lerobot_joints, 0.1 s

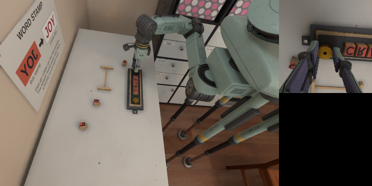R joints 95 103 -65 127 116 -102 -147, 526 -164 67, 0 0 -100, -7 100 0, 25. Torso joints 581. Base. Camera 634 431 658, -16 -57 -80, -98 3 18
{"j1.pos": 95.0, "j2.pos": 102.9, "j3.pos": -64.6, "j4.pos": 126.6, "j5.pos": 115.6, "j6.pos": -101.6, "j7.pos": -146.8, "grip.pos": 21, "t1.pos": 581.1, "forward.pos": 0.0, "left.pos": 0.0, "turn_left.pos": 0.0}

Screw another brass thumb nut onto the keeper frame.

{"j1.pos": 95.1, "j2.pos": 102.7, "j3.pos": -64.7, "j4.pos": 126.8, "j5.pos": 115.5, "j6.pos": -101.6, "j7.pos": -146.7, "grip.pos": 12, "t1.pos": 581.1, "forward.pos": 0.0, "left.pos": 0.0, "turn_left.pos": 0.0}
